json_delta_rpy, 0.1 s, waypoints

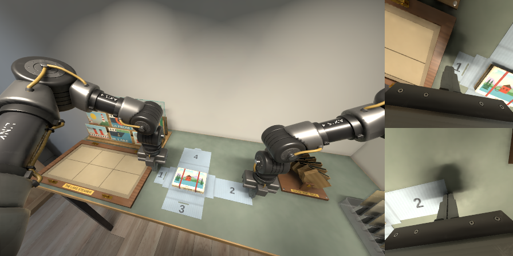R 411 -207 14, 0 0 -100, -12 -99 0, 0. L 465 217 48, 1 12 -99, 2 -99 -12, 0. Base. Camera 135 10 549, 79 8 -61, 11 -99 0

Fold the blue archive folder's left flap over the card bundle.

{"right": {"position": {"x": 1.8, "y": 0.1, "z": -3.9}, "rotation": {"roll": 0.4, "pitch": 0.0, "yaw": 0.3}}, "left": {"position": {"x": 1.7, "y": 7.2, "z": -18.9}, "rotation": {"roll": 0.5, "pitch": 0.9, "yaw": -8.2}}, "base": {"forward": 0.1, "left": 0.0, "turn_left": 0.0}}
